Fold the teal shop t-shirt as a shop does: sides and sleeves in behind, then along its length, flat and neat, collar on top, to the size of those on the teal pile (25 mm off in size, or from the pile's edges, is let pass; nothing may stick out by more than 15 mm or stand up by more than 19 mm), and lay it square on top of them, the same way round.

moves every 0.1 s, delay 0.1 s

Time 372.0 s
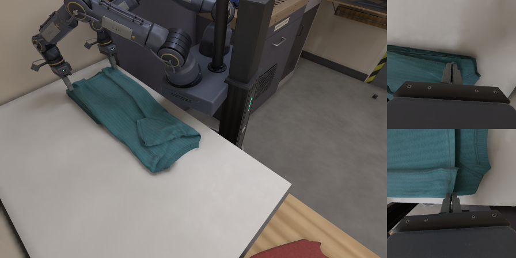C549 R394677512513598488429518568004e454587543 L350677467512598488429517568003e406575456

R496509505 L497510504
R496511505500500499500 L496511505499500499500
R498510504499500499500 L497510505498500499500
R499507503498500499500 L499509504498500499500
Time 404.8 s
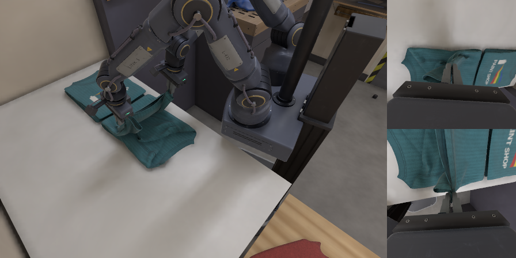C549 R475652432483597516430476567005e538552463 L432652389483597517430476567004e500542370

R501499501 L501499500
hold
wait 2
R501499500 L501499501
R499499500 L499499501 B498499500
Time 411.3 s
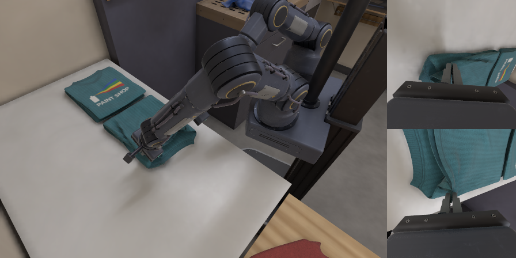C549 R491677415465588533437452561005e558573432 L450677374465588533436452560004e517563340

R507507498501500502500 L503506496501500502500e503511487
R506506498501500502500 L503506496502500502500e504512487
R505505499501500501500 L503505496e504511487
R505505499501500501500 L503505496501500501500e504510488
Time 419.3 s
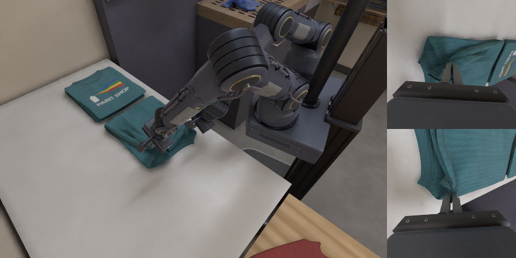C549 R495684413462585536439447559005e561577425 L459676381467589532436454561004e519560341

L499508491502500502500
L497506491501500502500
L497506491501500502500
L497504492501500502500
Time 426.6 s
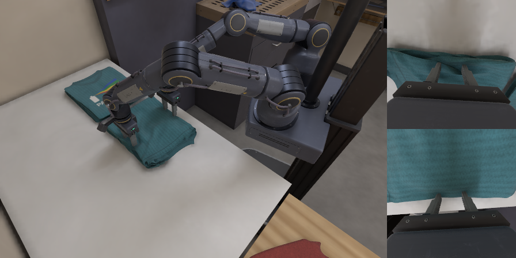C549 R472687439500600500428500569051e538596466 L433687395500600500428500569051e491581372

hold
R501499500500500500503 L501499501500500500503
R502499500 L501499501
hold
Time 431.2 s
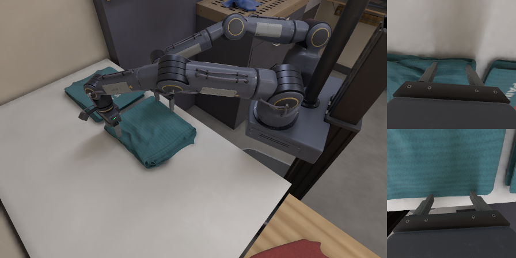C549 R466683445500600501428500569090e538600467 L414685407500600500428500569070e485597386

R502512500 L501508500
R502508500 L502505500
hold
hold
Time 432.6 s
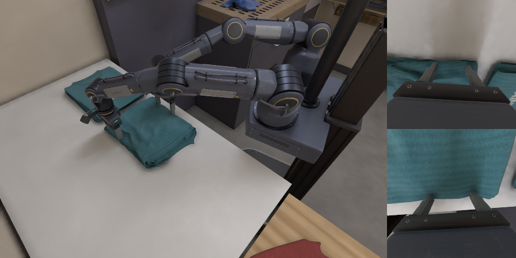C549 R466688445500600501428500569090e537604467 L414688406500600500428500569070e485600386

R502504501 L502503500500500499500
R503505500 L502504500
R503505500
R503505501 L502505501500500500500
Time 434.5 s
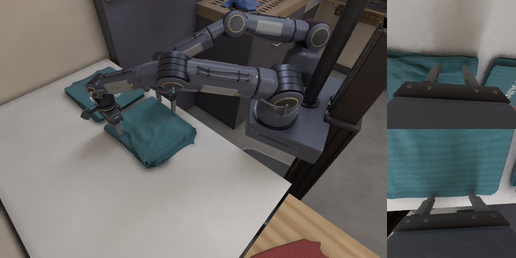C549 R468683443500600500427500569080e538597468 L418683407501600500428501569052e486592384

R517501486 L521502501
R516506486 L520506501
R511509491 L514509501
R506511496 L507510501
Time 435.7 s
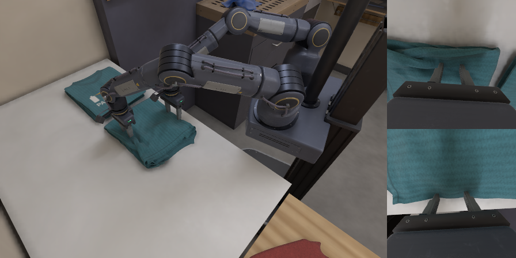C549 R476689436501600500427501569061e539594465 L428688407501600500427501569039e488587381

hold
hold
hold
hold
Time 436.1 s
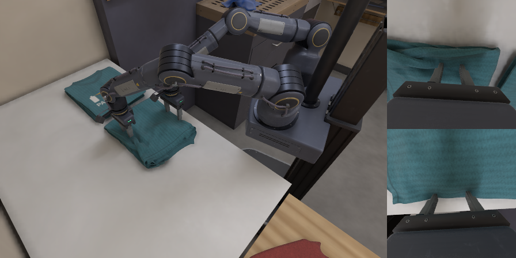C549 R476689436502600500427501569069e539594465 L428688407501600500427501569039e488587381

R501499500500501501500
R500499500501501502500 L500501500
R500501500 L500502500500500501500
R500503500 L500503500
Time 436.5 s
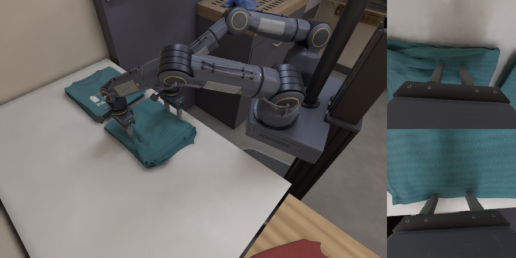C549 R476689436500600501428500569069e539594465 L427688407501600500427501569039e488587381

R501504501 L501504500
R501505501
L500504500
R501505501 L500505500
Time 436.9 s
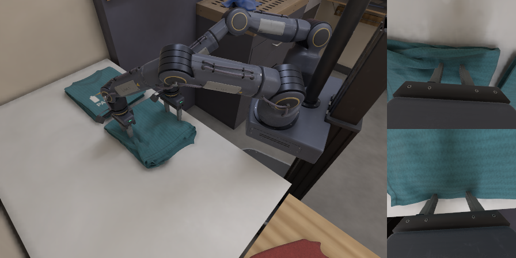C549 R476690436500600500428500569069e539594465 L427689407500600500427500569039e488587381

hold
R501505501
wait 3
R501499501 L501499500
R501494501 L501493500
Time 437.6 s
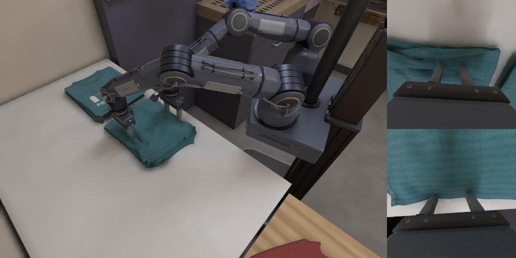C549 R476690436500600500428500569069e539595465 L427689407500600499427501569039e487588381

R501489500 L501489500
R502485500500500501497 L502486499
R504486498 L506487495
R506488496500500501490 L509489489
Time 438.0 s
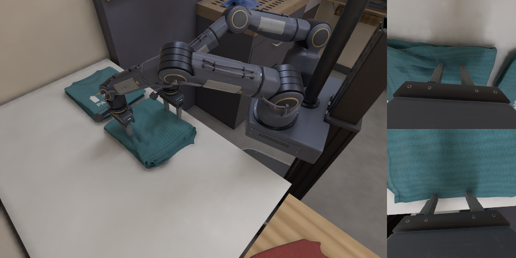C549 R476686436500600500428500569070e539591465 L427685407500600500427500569039e488585380

R510491491501500500489 L514492481
R513493487500500500481 L518494475
R515496485500500500500 L519496473501500501500
R515497486500500500491 L519498474
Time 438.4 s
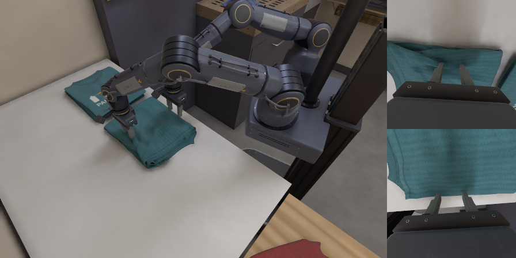C549 R479682432500600501428499569051e541586464 L432682399500600500428500569039e492578374

R515501485 L519501474
R515504485500500500495 L519503474
R513505487 L516505477
R511506490 L514506481
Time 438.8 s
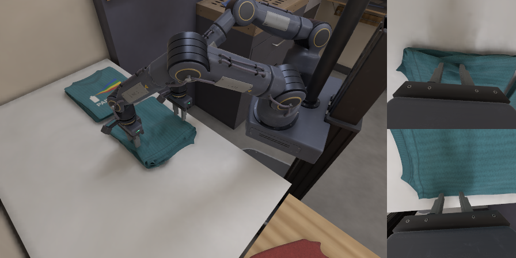C549 R485683425500600501428499569037e542583461 L440683388499600501428499569039e496572366

R506508495 L508507489500501500500
R503510499 L504509495
R501511500 L502511500
R501511500 L502511500
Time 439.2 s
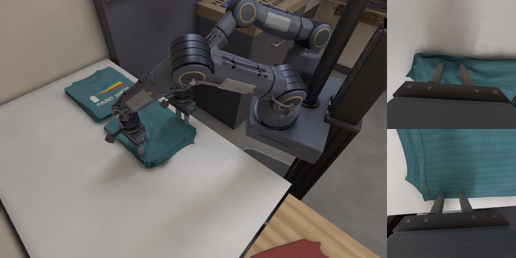C549 R487686423500600501428499569037e542584459 L443686383499600501428499569039e497573363

R501506500 L502506500
L502503500
hold
hold
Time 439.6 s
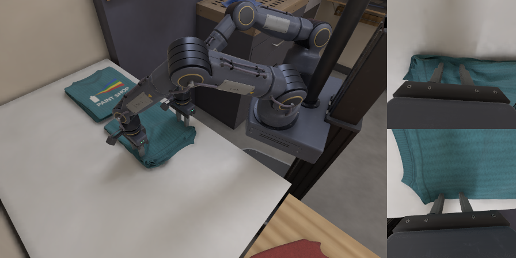C549 R487689423500600501428499569037e542586459 L443688383499600501428499569039e496574363

hold
L502502500
R502500500499500500500 L503501500499499499500
L503502500499499498500
R502502500 L503503500
R503504500 L503503500
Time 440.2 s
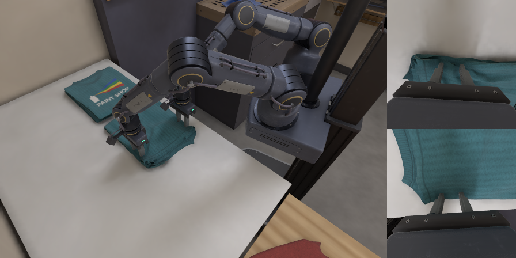C549 R487689423499600500428500569037e542586459 L443688383500600500427500569039e496574364

R502504500 L503504500
R502505500
L503505500
R503505500
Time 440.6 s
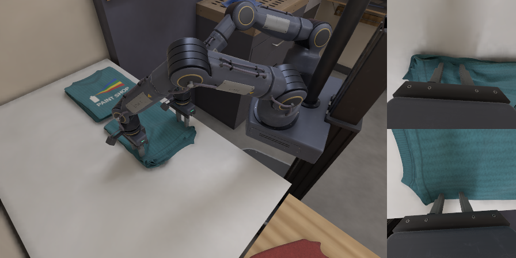C549 R487689422499600500428499569037e541587459 L443689383500600500427500569039e496575364

hold
hold
R503500500500499499500 L503500500
R503496500 L503496500
R503491500 L503492500
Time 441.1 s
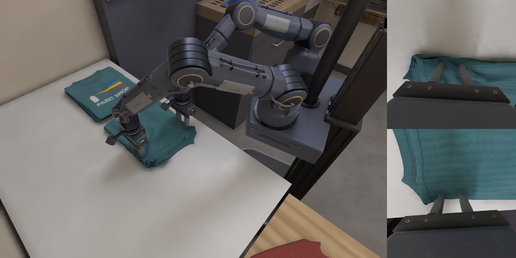C549 R487689422500600500427500569037e541586459 L443688383500600500427500569039e496575364

R503487500500500499500 L503489500499501500500
R503485499 L503487500
R503486498500500500505 L504487498499500500505
R507488495 L508487492500500501500
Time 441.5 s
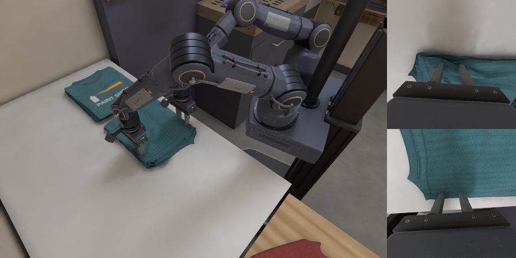C549 R488684422501600500427501569037e542583460 L444684382501600499428501569039e497572364

R510488489501500501512 L513488485501500501512
R515490483502500502500 L518489477502500502500
R518492481503500503514 L521492473503500503513
R518495483503500503500 L521495476503500503500
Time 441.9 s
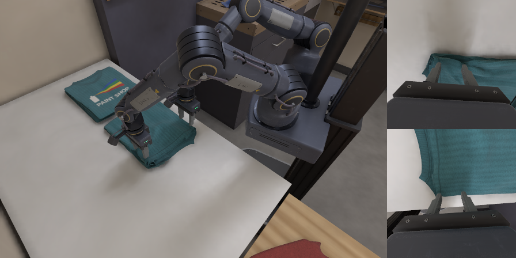C549 R492680416499600502427498569051e545579457 L450680374498600501428498569052e503566359

R516499485502500502500 L518499483502500502500
R513503489502500502500 L514503488502500502500
R512506491 L511506491
R508508494501500501500 L507507494501500501500
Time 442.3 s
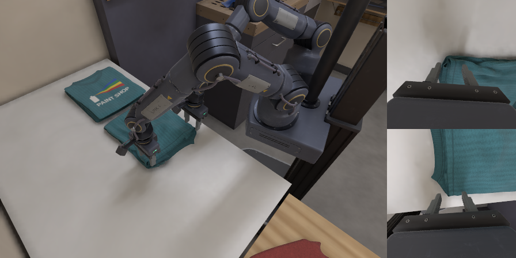C549 R498680410495600506428493569051e548575450 L456680367495600505428493569052e509562353

R504508498 L504507498
R501508500 L502508500
R501508501 L501507500
R502507501 L501507500
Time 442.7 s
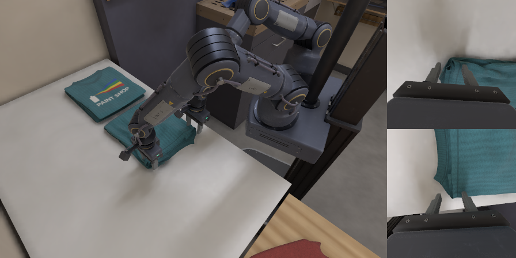C549 R499684409495600506428492568051e548576448 L457684366495600505428492569052e509563351

R502506500 L501506500
R501503500
hold
hold
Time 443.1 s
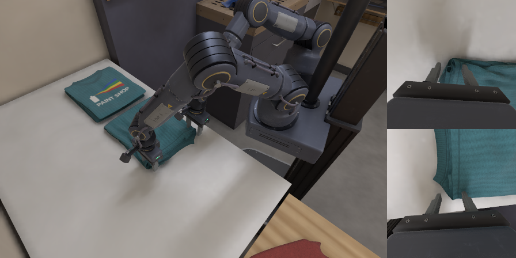C549 R499686409495600506428492568051e548578447 L457686366494600505428492569052e507565351

hold
R501502500 L502502501
R501507500 L501506501
R501509501 L501507501
R501506501 L501504500
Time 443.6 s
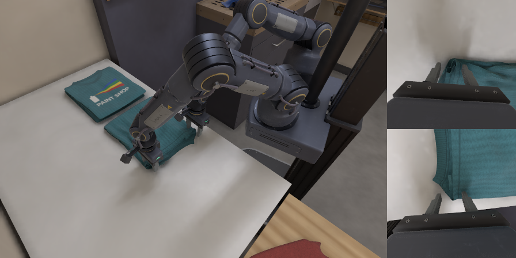C549 R499688409495600506427492568051e547579447 L457688366495600505428492569052e507566351

R501502501 L501502500
R501502501
hold
R501501500 L501500500
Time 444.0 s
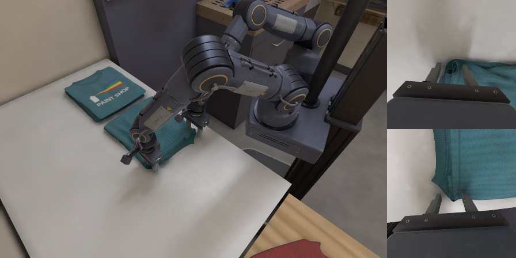C549 R499689409495600506428492568051e547580446 L457689366494600505428492569052e506567351

R502501500 L501501500
hold
hold
R501502501
hold
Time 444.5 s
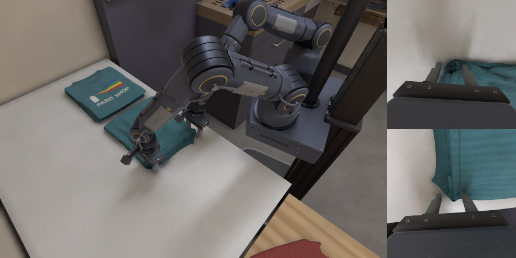C549 R499690409495600506428492568051e547580446 L457689366494600506428492569052e506567351

L502501501
hold
L501500500
hold
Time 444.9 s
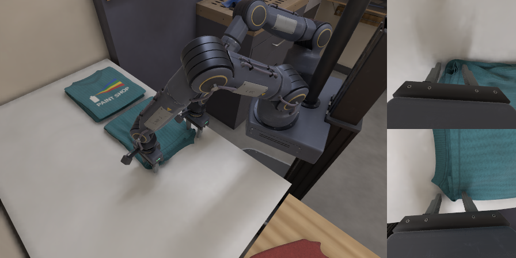C549 R499690409494600506428492568050e547581446 L457689366494600506428492569052e506567351

R502501500500500500500 L502501500500500501500
R502502500500500501500 L502501500501499502500
R501502500500500502500 L501501500502499502500
L501502501503500502500
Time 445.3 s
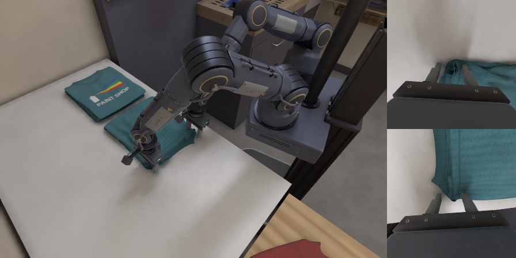C549 R499690409494600507428491568051e547580446 L457689366493600506428490569052e506567350

R501502501501500501496 L501502501502500502496
R501502502 L501501501501500502500
R500502502 L500500502501500502500
R499501502500500501500 L499500502
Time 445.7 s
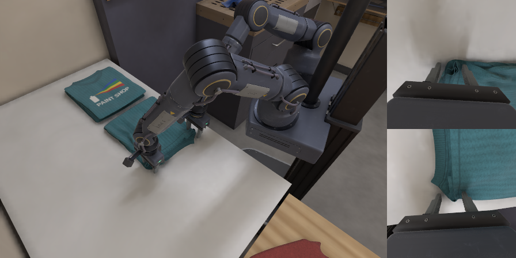C549 R499690409491599508428488568050e548580445 L457690366490599510428486568052e507568348

R500502502501500501496 L499500502501500501500
R500501502 L499500503501500501500
R500501502501500501496 L499500502501500502496
R500502503501500501500 L499500503502500502500
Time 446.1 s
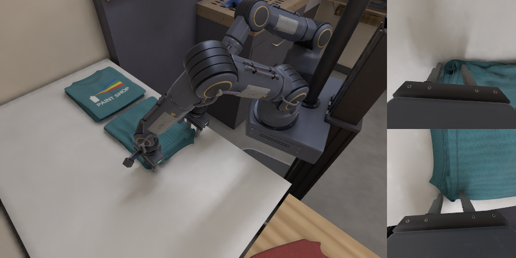C549 R498690410490599509428487568043e548580444 L456690367488599511428483568048e507568348

R500502502501500501496 L500500502502500502496
R499501502501500501500 L499500502502500502500
R500501502502500501496 L499500503502500502496
R500502503502500502500 L499501503502500503500
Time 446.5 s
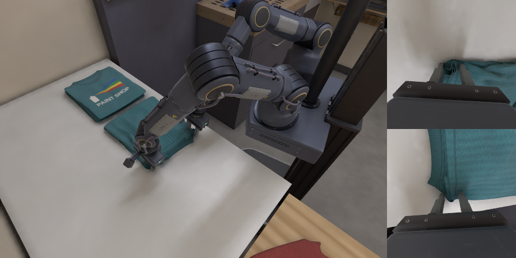C549 R497690411488599511428484568034e549580443 L456690368485598514429479567040e508569346

R500502502502500502496 L499501502503500503496
R499501502502500502500 L499501502503500504500
R499502502502501503496 L498501503504500504496
R499502503503501504500 L498501503505500505500
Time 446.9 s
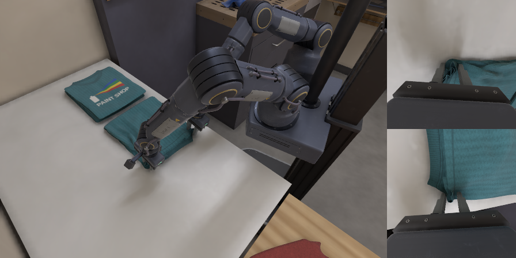C549 R497690411485598514429479567027e550579441 L455689368481597518430474566033e509569343

R500501503504500504496 L498500503505500506496
R500502503505500504500 L497500504506500507500
R500502503506500506496 L497500504505500506496
R499502503507500507500
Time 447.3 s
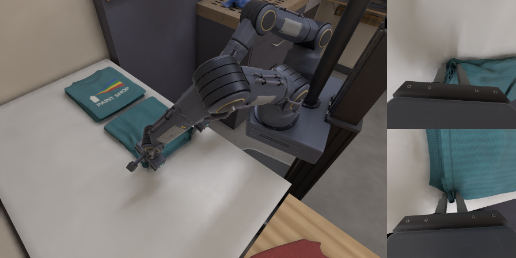C549 R496690412479596519431472566021e552579437 L454689369474594524432465564026e513571338

R499502503506500506496 L499500502501500501496
R499502503
R499502502501500502496 L500499501500500501496
L500500501
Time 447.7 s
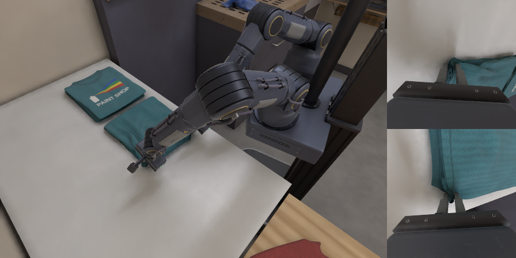C549 R496690412472592526433462564015e555579431 L454689370472592527433461563019e513572336

R501501501500500500497 L500500501500500500496
R501501501500500500500
R501501501500500500497 L501501501500500500497
R501502501
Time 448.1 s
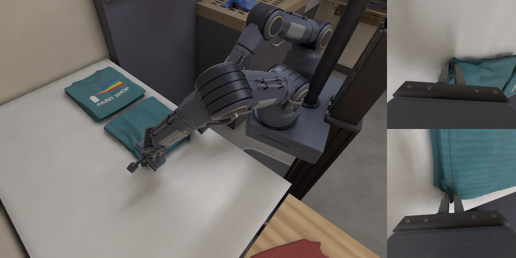C549 R495690413472592527433461564011e556579430 L453689370472592527433461563013e513572336

L501501500500500500497
hold
R502502501
hold
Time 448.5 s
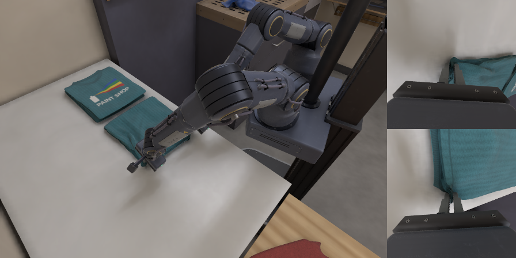C549 R495690413471592527433461563009e556579430 L453689370472592527433461563011e513573336

L501501500499500500497
hold
L501502500
hold
hold
L501501500
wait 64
R502501502 L501501500
R501500502 L501499500
